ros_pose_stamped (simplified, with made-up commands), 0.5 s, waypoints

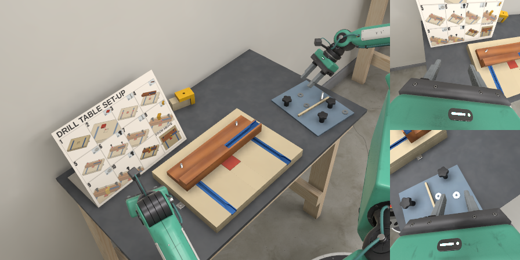R 395 -605 899, 52 43 -74, 63 -77 0, 46. L 719 184 1019, 53 -52 -67, -71 -70 -2, 70. Base. Camera 251 758 2013, 31 -62 -72, -93 -37 -7
right_pose: {position: {x: 0.3954, y: -0.6049, z: 0.8992}, orientation: {x: -0.879, y: -0.314, z: -0.338, w: 0.122}}
right_gripper: {position: 0.0459}
left_pose: {position: {x: 0.7186, y: 0.1840, z: 1.0192}, orientation: {x: 0.840, y: -0.357, z: 0.379, w: 0.149}}
left_gripper: {position: 0.0698}
base: {forward: 0.0000, left: 0.0000, turn_left: 0.000}

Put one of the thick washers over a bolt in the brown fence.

right_pose: {position: {x: 0.4065, y: -0.5955, z: 0.8679}, orientation: {x: -0.878, y: -0.318, z: -0.338, w: 0.122}}
right_gripper: {position: 0.0339}
left_pose: {position: {x: 0.7185, y: 0.1839, z: 1.0191}, orientation: {x: 0.840, y: -0.357, z: 0.379, w: 0.149}}
base: {forward: 0.0000, left: 0.0001, turn_left: 0.000}
